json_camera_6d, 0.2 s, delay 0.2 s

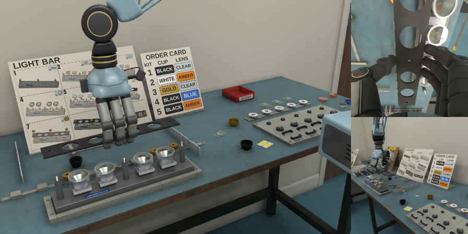R -161 40 891, 5 93 36, 46 30 -84, 54, tips 0 -40 176, 30 37 178, 0 37 178, -30 37 178. Base. Camera 1308, -4 -92 -39
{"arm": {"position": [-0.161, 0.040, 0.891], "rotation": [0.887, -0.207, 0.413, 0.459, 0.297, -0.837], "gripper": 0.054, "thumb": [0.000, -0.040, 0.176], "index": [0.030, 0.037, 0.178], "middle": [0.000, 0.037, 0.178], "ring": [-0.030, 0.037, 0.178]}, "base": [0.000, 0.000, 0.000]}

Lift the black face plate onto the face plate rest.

{"arm": {"position": [-0.199, 0.034, 0.967], "rotation": [0.888, -0.205, 0.412, 0.458, 0.302, -0.836], "gripper": 0.039, "thumb": [0.000, -0.032, 0.174], "index": [0.030, 0.033, 0.177], "middle": [0.000, 0.033, 0.178], "ring": [-0.030, 0.033, 0.178]}, "base": [0.000, 0.000, 0.000]}
